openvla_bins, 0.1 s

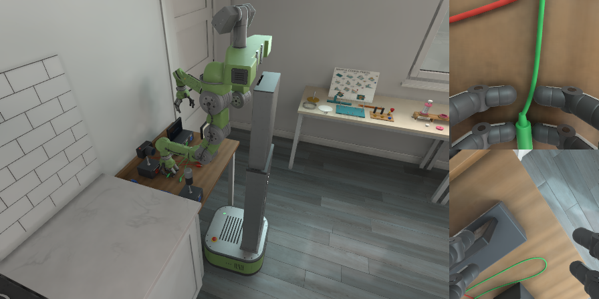R -289 -305 1862, 4 76 65, 81 -40 42, 93, tips 18 -54 147, 18 54 147, -18 54 147, -18 -54 146. L -354 162 1650, 2 76 64, 93 22 -29, 13, tips 19 15 131, 18 -14 131, -18 -15 130, -18 15 130. Base. Camera 1111, 0 -80 -60

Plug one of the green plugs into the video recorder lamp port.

128 128 128 128 128 128 186 128 128 128 128 128 128 128 128 128 128 128 128 128 128 128 128 128 128 11 128 127 128 128 129 128 128 129 128 128 127 128 128 128 128
